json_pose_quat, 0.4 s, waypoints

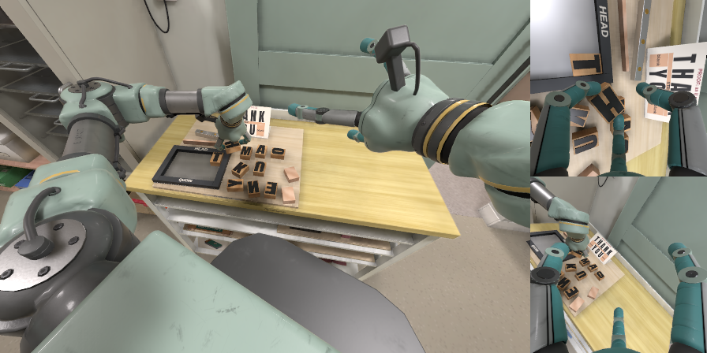R 413 81 380, 60 74 -29, 78 -63 0, 142, tips 0 -82 147, 71 41 147, -71 41 147. L 491 408 108, 32 40 -86, 53 68 51, 58, tips 0 37 147, 32 -18 147, -33 -19 147. Base. Camera 92 40 545, 55 32 -77, 50 -87 0
{"right": {"position": [0.413, 0.081, 0.380], "rotation": [0.255, -0.726, -0.345, -0.537], "gripper": 0.142, "thumb": [0.000, -0.082, 0.147], "index": [0.071, 0.041, 0.147], "middle": [-0.071, 0.041, 0.147]}, "left": {"position": [0.491, 0.408, 0.108], "rotation": [0.088, 0.312, 0.913, 0.249], "gripper": 0.058, "thumb": [0.000, 0.037, 0.147], "index": [0.032, -0.018, 0.147], "middle": [-0.033, -0.019, 0.147]}, "base": [0.000, 0.000, 0.000]}

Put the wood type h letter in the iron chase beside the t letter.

{"right": {"position": [0.413, 0.080, 0.379]}, "left": {"position": [0.466, 0.446, 0.108], "rotation": [0.040, 0.139, 0.955, 0.260], "gripper": 0.043, "index": [0.025, -0.017, 0.145], "middle": [-0.025, -0.018, 0.145]}, "base": [0.000, 0.001, 0.000]}
